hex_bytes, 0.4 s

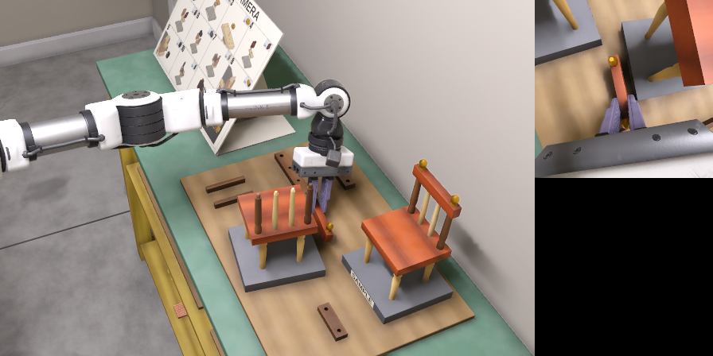R 118 970 914, -8 91 -40, -94 -20 -27, 15. Base. Camera 1020, 1 70 72, 100 -2 0

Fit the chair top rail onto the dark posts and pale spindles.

9A89064C2A248A645EFFF800800800
